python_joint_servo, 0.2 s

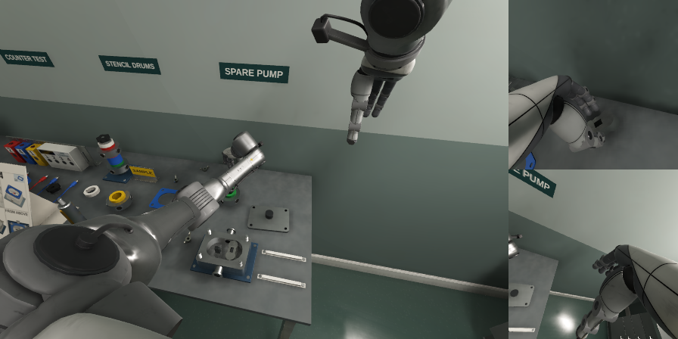R joints 113 36 -71 93 -100 91 -99, 558 74 508, 0 0 -100, 100 0 0, 104, tips 9 -10 133, 25 112 135, 7 113 135, -11 113 131. L joints 40 27 -14 47 -3 -76 79, 741 531 45, 0 0 -100, -33 -94 0, 40, tips 14 -23 134, 26 -78 135, 7 -79 136, -11 -44 71. Torso joints 853. Base. Head 31 41. Camera 129 46 719, 64 39 -66, 52 -85 0
right.servo_j([1.968, 0.627, -1.245, 1.622, -1.744, 1.588, -1.726])
right.gripper.move(0.104)
right.move_thumb(0.009, -0.010, 0.133)
right.move_index(0.025, 0.112, 0.135)
right.move_middle(0.007, 0.113, 0.135)
right.move_ring(-0.011, 0.113, 0.131)
left.servo_j([0.706, 0.473, -0.236, 0.826, -0.054, -1.322, 1.372])
left.gripper.move(0.040)
left.move_thumb(0.014, -0.023, 0.134)
left.move_index(0.026, -0.078, 0.135)
left.move_middle(0.007, -0.079, 0.136)
left.move_ring(-0.011, -0.044, 0.071)
torso.move(0.853)
base.move(0.000, 0.000, 0.000)
head.move(0.549, 0.719)

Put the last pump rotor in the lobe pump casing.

left.servo_j([0.707, 0.463, -0.245, 0.783, -0.059, -1.280, 1.390])
